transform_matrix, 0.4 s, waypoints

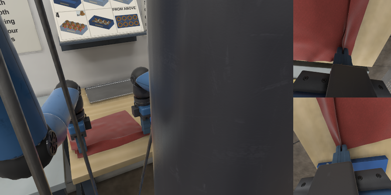R 399 -113 18, -6 0 -100, 100 -1 -6, 2. L 403 135 19, -6 0 -100, -100 1 6, 3. Base. Camera -196 108 500, 82 -32 -47, -39 -92 -5
right matrix: 0.010 0.998 -0.059 0.399 1.000 -0.010 0.000 -0.113 -0.001 -0.059 -0.998 0.018; gripper: 0.002
left matrix: -0.008 -0.998 -0.059 0.403 -1.000 0.008 0.002 0.135 -0.002 0.059 -0.998 0.019; gripper: 0.003
base: 0.000 0.000 0.000

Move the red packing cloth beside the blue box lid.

right matrix: 0.010 1.000 -0.006 0.392 1.000 -0.010 0.001 -0.114 0.001 -0.006 -1.000 0.014; gripper: 0.020
left matrix: -0.008 -1.000 0.000 0.396 -1.000 0.008 0.001 0.136 -0.001 0.000 -1.000 0.013; gripper: 0.021
